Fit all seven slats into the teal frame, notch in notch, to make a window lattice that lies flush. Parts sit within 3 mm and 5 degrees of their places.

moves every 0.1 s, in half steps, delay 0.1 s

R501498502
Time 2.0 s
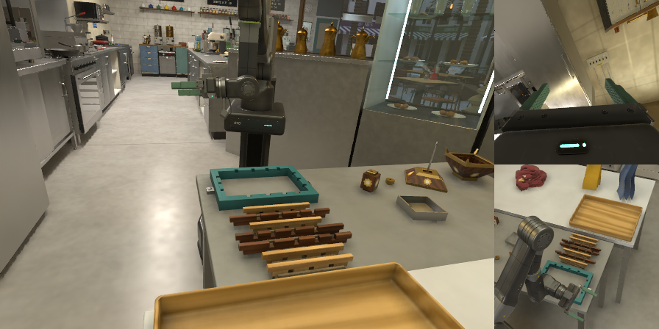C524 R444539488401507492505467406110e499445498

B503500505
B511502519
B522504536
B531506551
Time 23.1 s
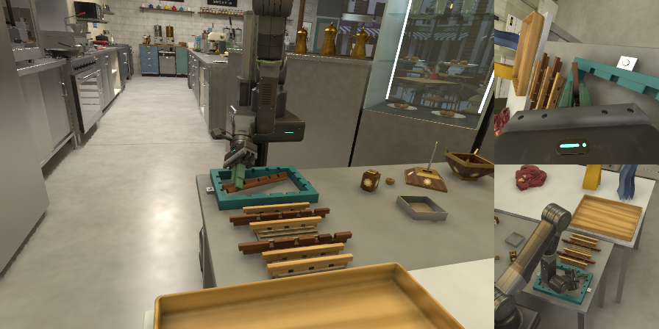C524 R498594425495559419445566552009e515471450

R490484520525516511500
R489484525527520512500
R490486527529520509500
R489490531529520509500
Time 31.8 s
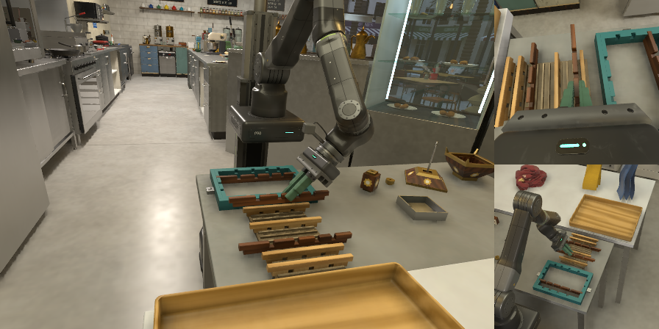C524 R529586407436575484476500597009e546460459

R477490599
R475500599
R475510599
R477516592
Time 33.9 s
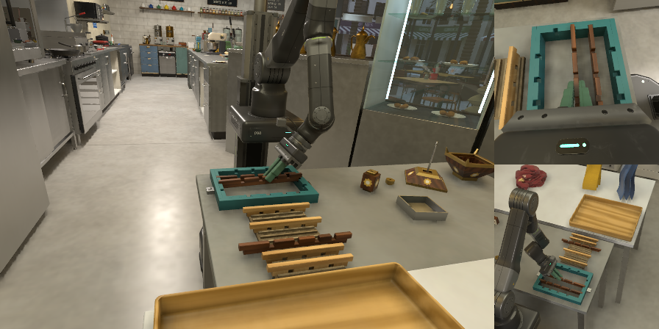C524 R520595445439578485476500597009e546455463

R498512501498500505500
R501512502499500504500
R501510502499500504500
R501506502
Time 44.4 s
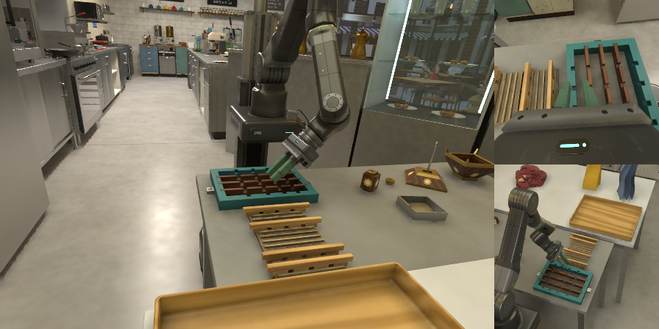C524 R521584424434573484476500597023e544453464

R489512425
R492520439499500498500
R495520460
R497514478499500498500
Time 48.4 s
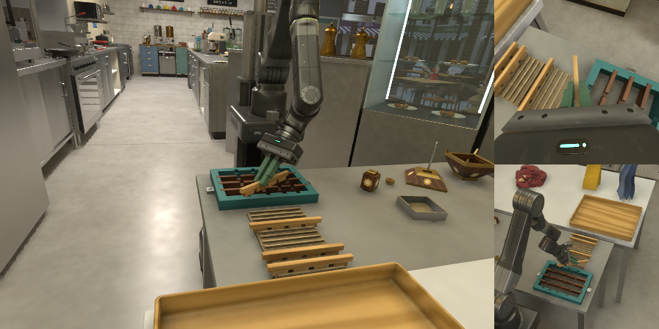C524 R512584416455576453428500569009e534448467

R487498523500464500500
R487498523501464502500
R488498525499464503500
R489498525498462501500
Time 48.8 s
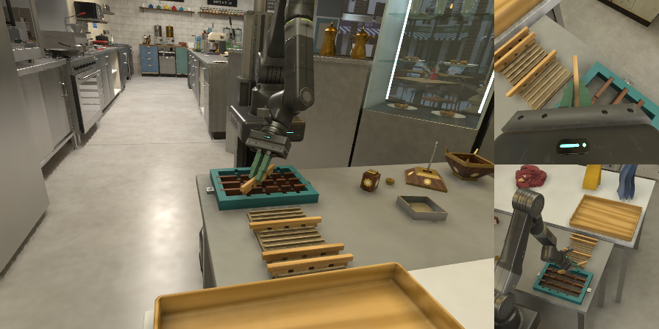C524 R509584421470576442411500547009e533446469

R489498523498462501500
R489500523498462501500
R489500525498462501500
R490498527500462500500
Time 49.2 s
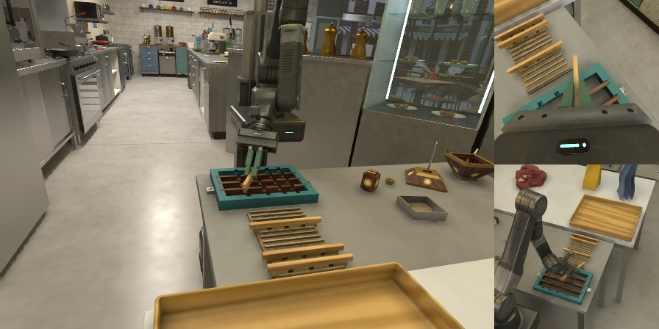C524 R507584426487575435402500520009e530448467

R490502527500462500500
R490510527498462501500
R492516526498466501500
R493520522500472500500
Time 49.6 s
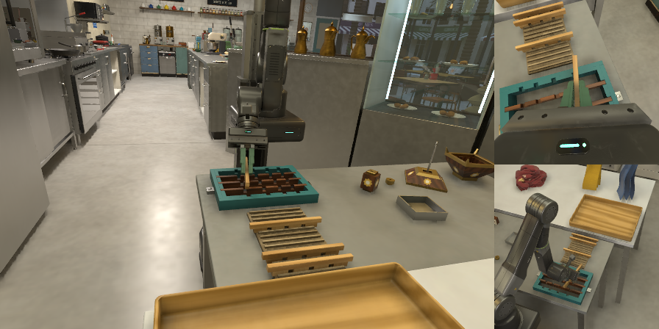C524 R504585431505575434400500492009e517450464

R495518516500480500500
R497512510499488498500
R499506504
R501502502
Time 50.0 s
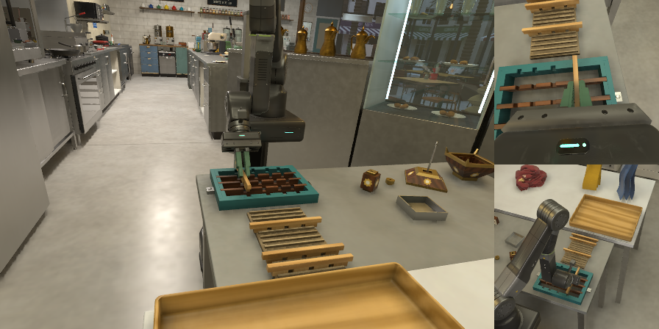C524 R503589435516575436403500477009e507455462

hold
hold
hold
R501504504503498503500
R499510504508498504500
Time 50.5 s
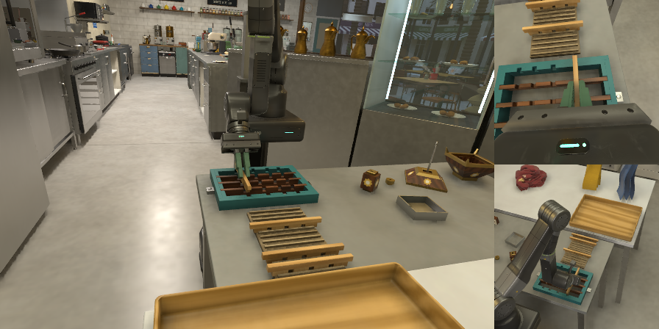C524 R503589435516575436403501476009e507455462

R499516504508500504500
R501518504507500502500
R501516502
R502512499
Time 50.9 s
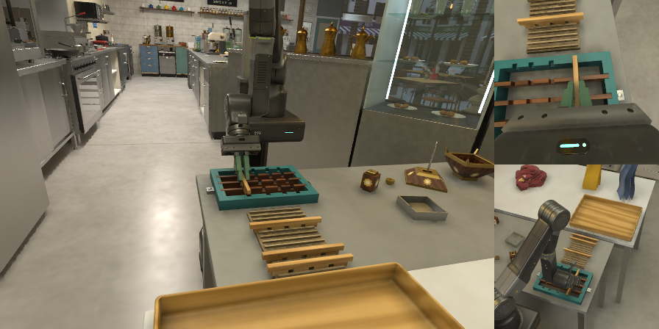C524 R503593435515579440403500475009e508456461

R502510499
R500510500498500501500
R501510502496500499500
R501508502493500498500
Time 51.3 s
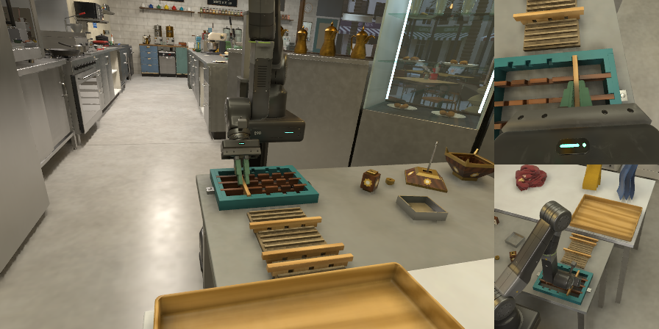C524 R503595435515579440403500475009e507459458

R501508502493500498500
R501508504493500498500
R501506504
hold
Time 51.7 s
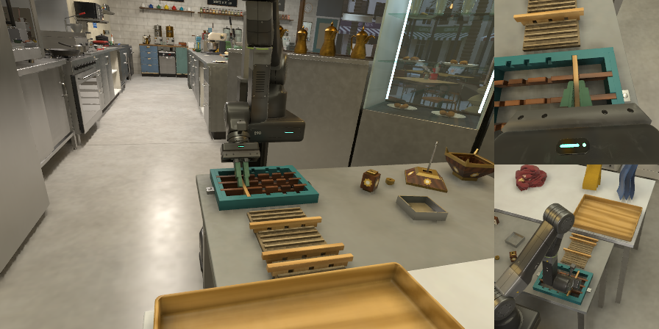C524 R503597435516575436403500476009e506464456

hold
R501504502503500501514
hold
hold
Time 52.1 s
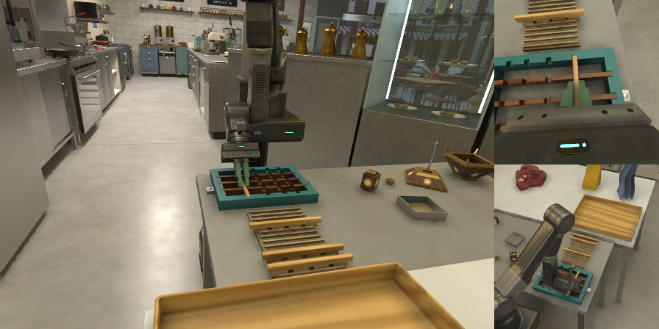C524 R503597435516575436403499476009e506464455

hold
R501500502
hold
R501492502
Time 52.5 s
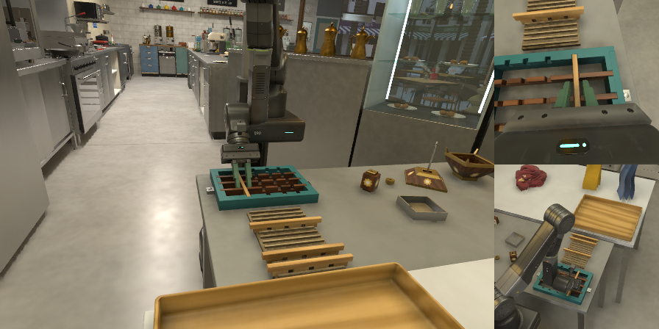C524 R503598435516576436403499475023e506464455

R501484502
R501474502
R501464502
R502458499500504500500
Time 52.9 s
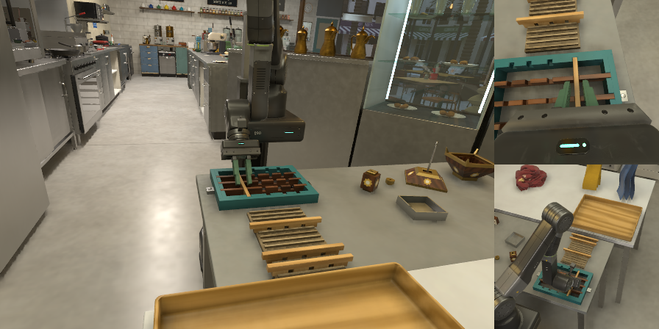C524 R503593435516576436403499476023e507459459

R506456492499510498500
R510460480498518501500
R511468469498528501500
R514476461500536500500
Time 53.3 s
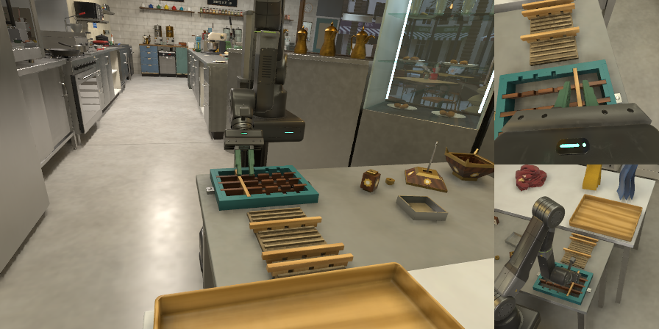C524 R504586432509575435401499485023e512452464

R514484461500538500500
R517490463500538500500
R515496463500538500500
R515498463500538500500
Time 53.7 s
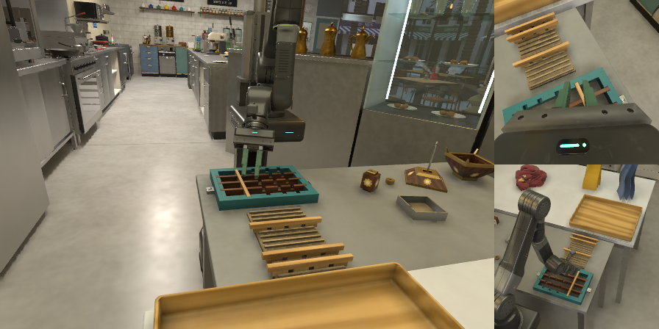C524 R507583423491575435401500514023e527447467

R516498465500538500500
R516498465500538500500
R516500465500538500500
R516500465500538500500
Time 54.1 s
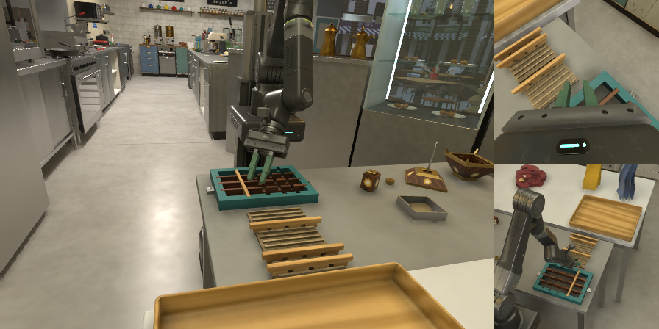C524 R511582414473574439409500541023e533446468

R514500468499538498500
R514498468501538497500
R514498468502538499500
R517500469500538500500
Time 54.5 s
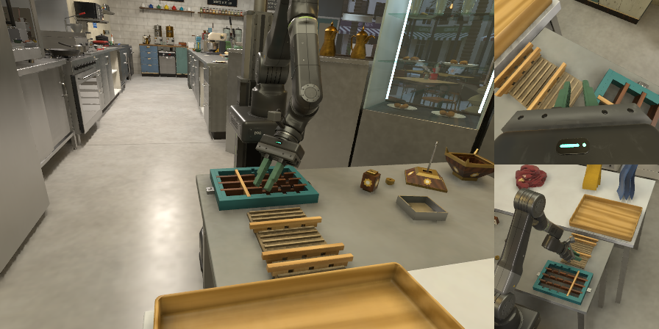C524 R514582407457575450424500565023e534448466

R519500468499536498500
R517500469499536498500
R515500470500538500500
R517504469500538500500
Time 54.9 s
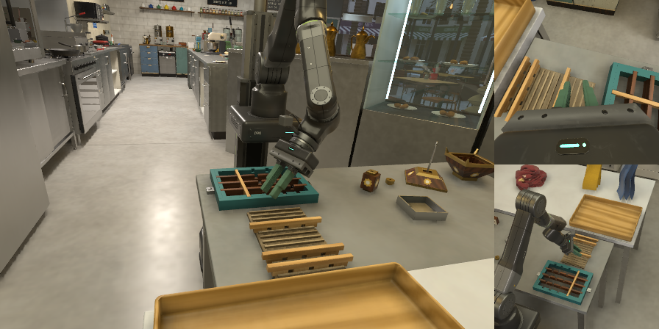C524 R518583399445575464445500584023e536453462

R518508466498536501500
R518516471498534501500
R513520477500528500500
R509518484500520500500
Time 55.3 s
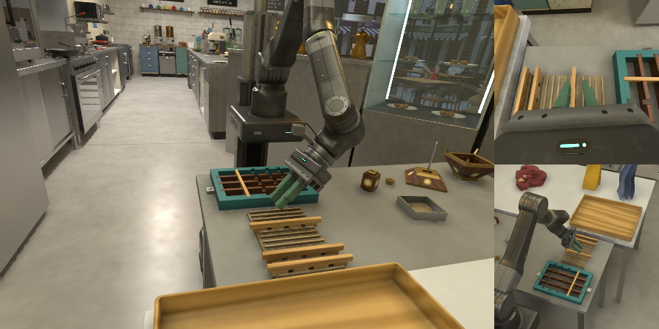C524 R522586393437574479469500595023e540462456

R504514492500510500500
hold
R501502502
hold
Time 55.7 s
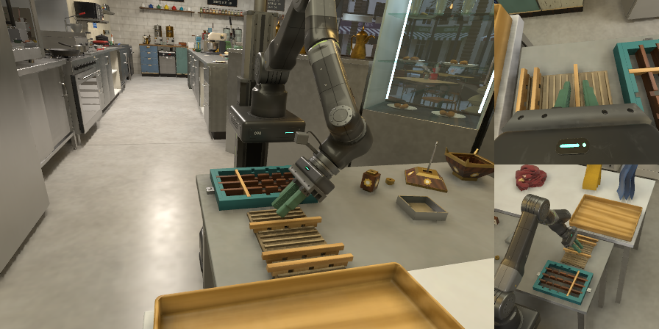C524 R522588391435575484475500597023e541468452

hold
hold
R501510502498502501500
R503522501
R503530501
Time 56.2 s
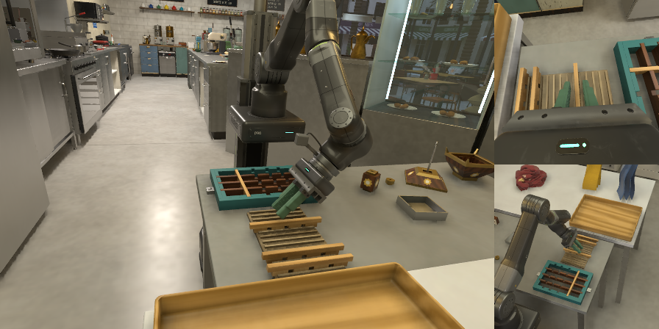C524 R523591391435574484476500597023e541470451

R501530502
R501524502
R501516502
R501508502
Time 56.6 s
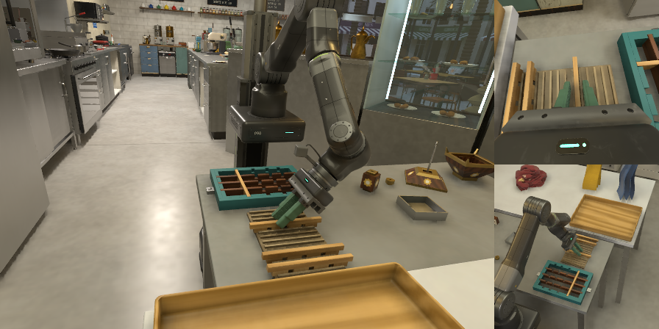C524 R523596391435574484476500597023e542473450

hold
hold
R499498503500500500477
hold
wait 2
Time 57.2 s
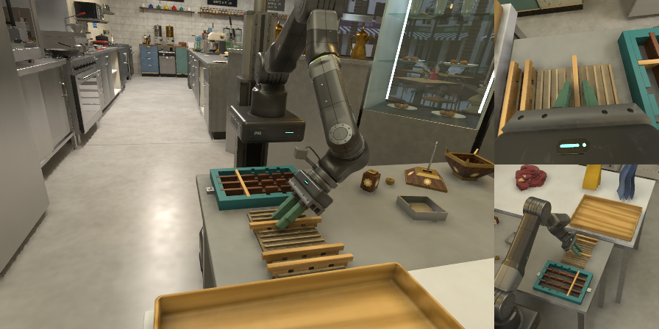C524 R523597391435574484476500597020e542474449

hold
hold
R501496502
R501486502
R501474502
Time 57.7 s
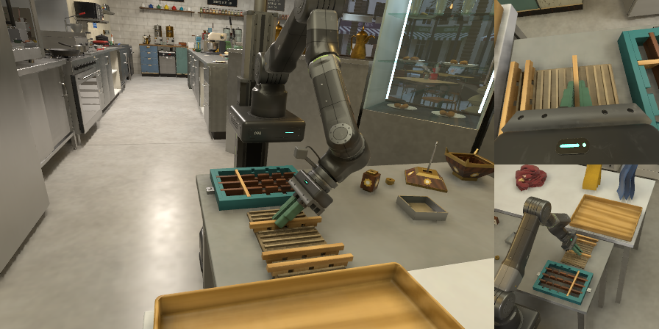C524 R523596391435574484476500597009e542474449

R501462502
R499454503500498500500
R498460507500492500500
R496472514500486500500
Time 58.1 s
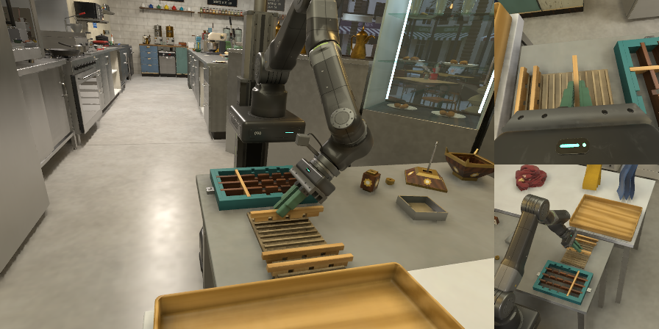C524 R523588391435574483475500597009e541469452

R494482525500476500500
R493484534500468500500
R492488539500464500500
R494494538500464500500
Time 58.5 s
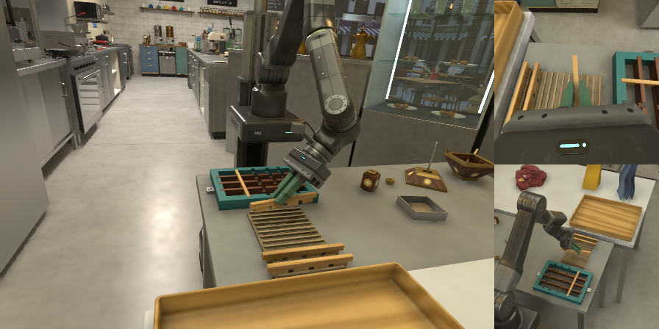C524 R522584397440574471456500590009e540460458

R494498538500464500500
R494498538500462500500
R495498540500462500500
R495498540500464500500
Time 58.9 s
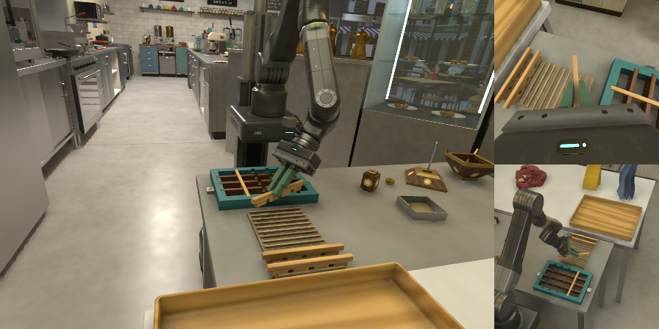C524 R520584404451574455433500574009e539453463

R495498540500464500500
R495498540500464500500
R495498540501462502500
R495498540501462502500
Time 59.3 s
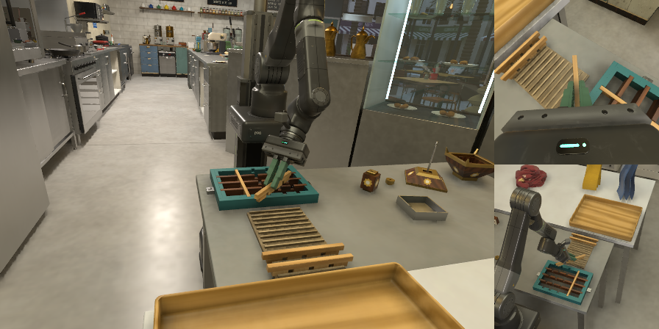C524 R519584413465574443415500553009e538448467

R495498542498464501500
R495498542498464501500
R496498539499462503500
R496500539498462501500
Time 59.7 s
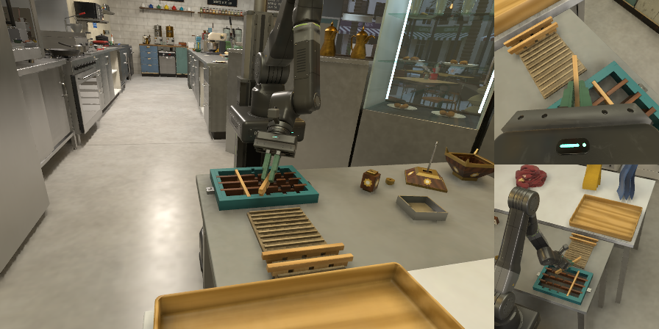C524 R518584423484574435403500524009e539447468

R497500541500462500500
R498500543500462500500
R498506543498462501500
R497514541497464499500
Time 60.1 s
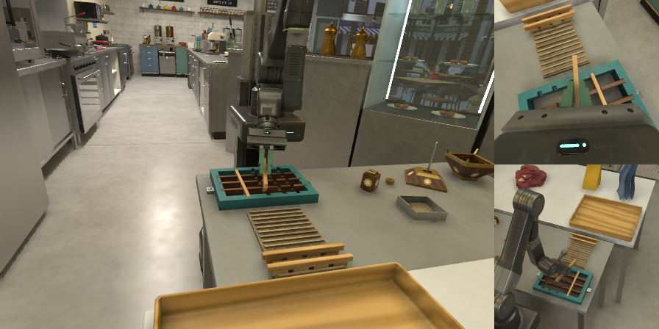C524 R517584430500575433400500499009e535449466

R498518537499468498500
R498520530500476500500
R500516519500484500500
R501510510500492500500
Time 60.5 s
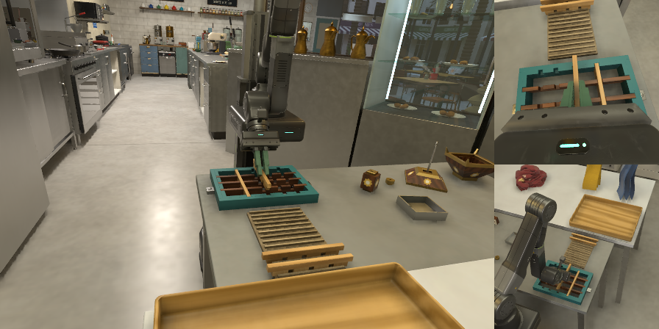C524 R517588437514574435402500478009e525455460

hold
hold
hold
R499504504503500501500
R498512507505498502500
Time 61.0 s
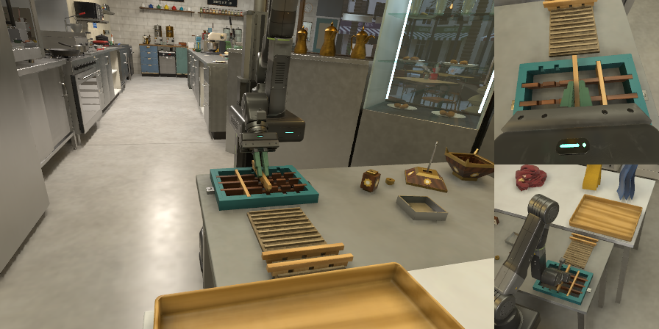C524 R517589438516574435403500476009e523457459

R498516507507498502500
R499516504507500502500
R501516502
R502512499
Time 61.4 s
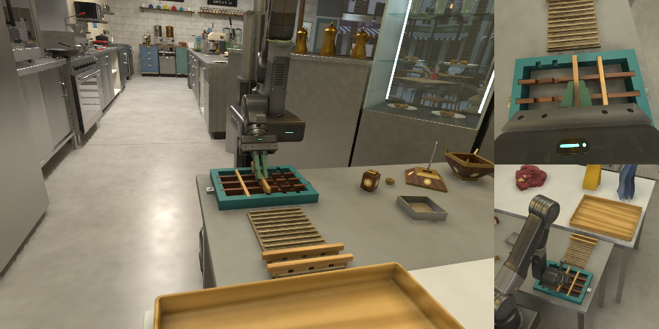C524 R517593439515578439403500475009e523458458

R500510500
R500512500499500498500
R500514500497500499500
R500518500496500499500
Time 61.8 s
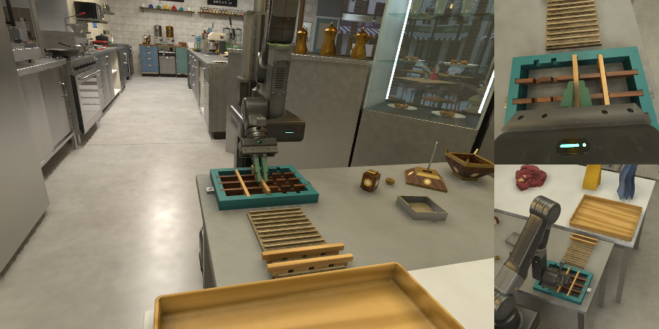C524 R517594439516577438403500476009e523462455

R501516502494500500500
R499512503493500498500
hold
hold
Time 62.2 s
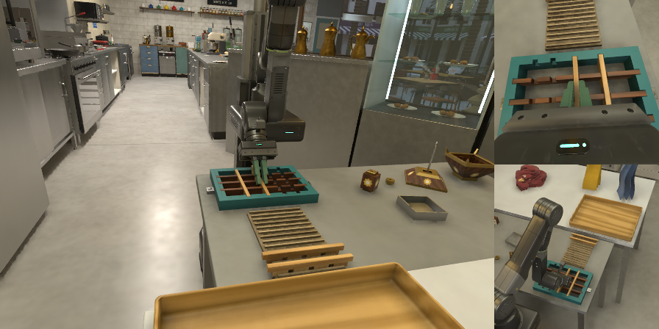C524 R517596438516574434403500476009e522466452

hold
R501506502
R500500500
R500502500
R500506500
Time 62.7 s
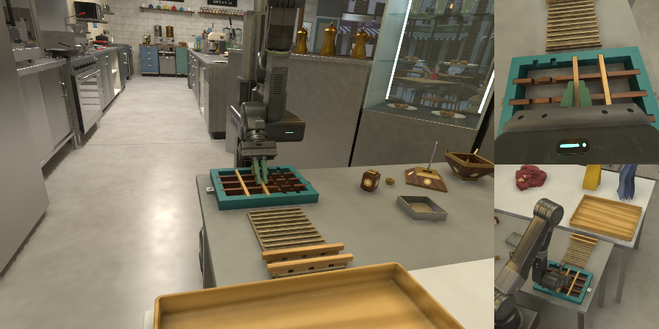C524 R517596438517573434403500476009e522466452

R501508502
R501510502
R501506502
hold
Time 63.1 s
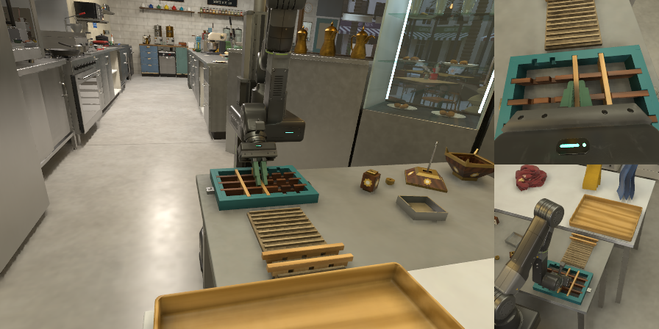C524 R517597438517573434403500476009e522467452

hold
R501502502503500501514
hold
hold
hold
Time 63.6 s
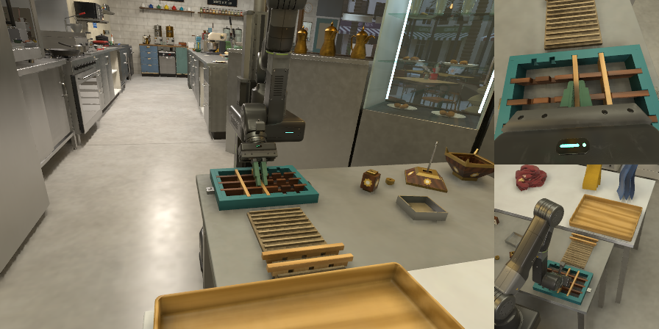C524 R517597438516574435403500476009e523467452

hold
hold
R499494503
R499486503
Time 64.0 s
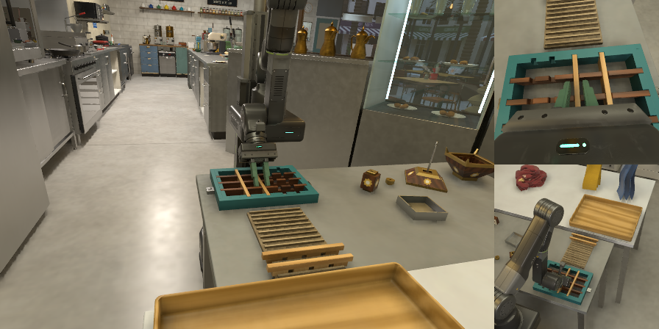C524 R517598438516574435403500476023e523466452

R501474502
R501464502
R502458495500504500500
R503456484500510500500
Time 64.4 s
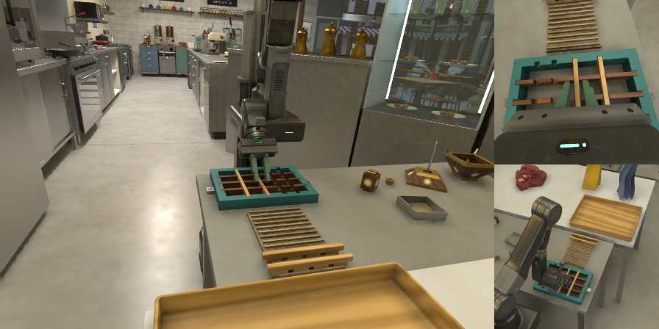C524 R517593438516574435403500476023e523461455

R504460467498520501500
R507468451498528501500
R510476442500534500500
R508484438500538500500
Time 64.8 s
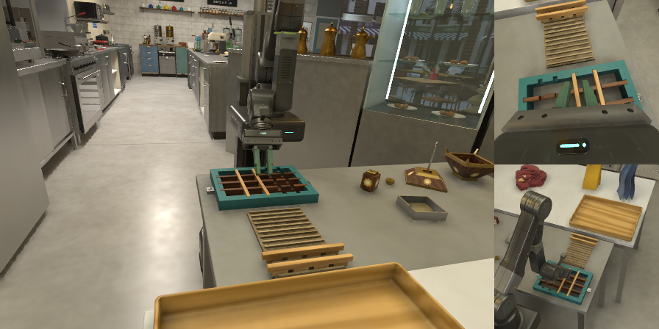C524 R517585431507574433401500489023e530451464

R508490438498538501500
R509496440500538500500
R508498442500538500500
R508498444500536500500
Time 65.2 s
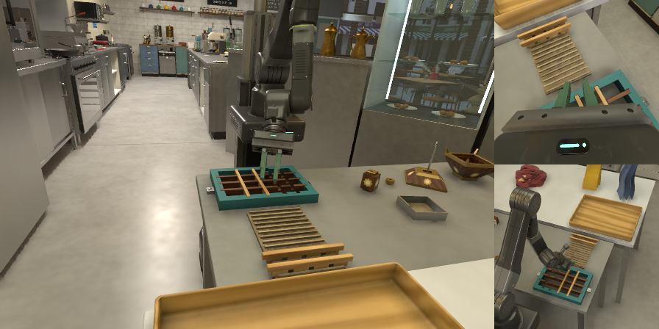C524 R519583418488574433402499517023e538447468

R510498444499536498500
R510498442499538498500
R508500442500538500500
R506500443502538499500
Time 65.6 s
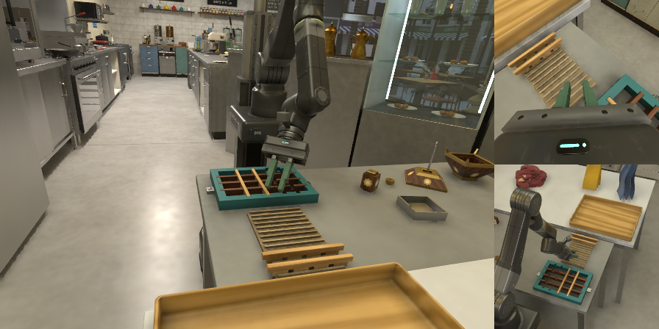C524 R521582405470573438410500544023e538448467

R508500444501538497500
R508500444499536498500
R511498446500536500500
R511498446500538500500
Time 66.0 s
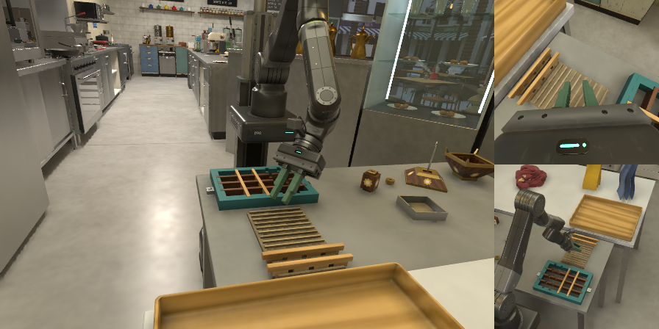C524 R523583392454573450426500567023e538454462

R510500444498538501500
R510500444498536501500
R513502445500536500500
R513508445500536500500
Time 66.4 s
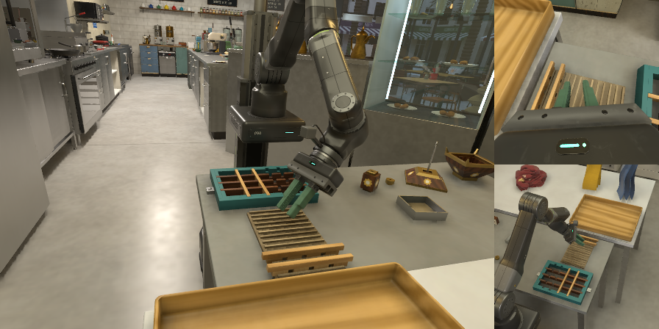C524 R525583379442573464448500585023e541465455

R510516450498534501500
R509520459498528501500
R507518470500520500500
R503512484500512500500
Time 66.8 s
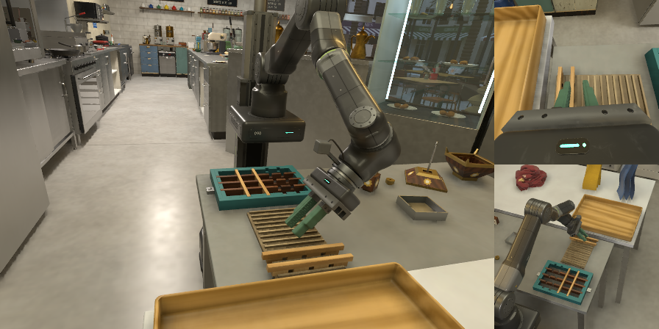C524 R528586368435573480471500596023e543480447

R501506496
R500502500
hold
hold
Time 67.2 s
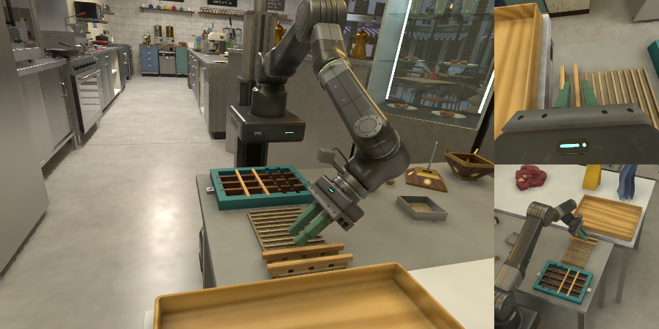C524 R529588366434573484476500597023e543485445

hold
R501510502
R501522502498500501500
R501532502
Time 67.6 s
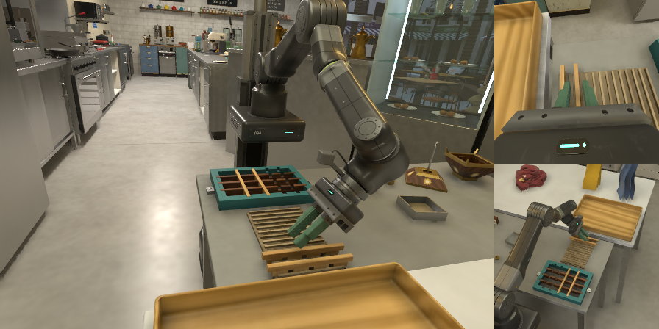C524 R529590366434573484476500597023e543486444

R501530502
R499524503
R498514501
R500506500
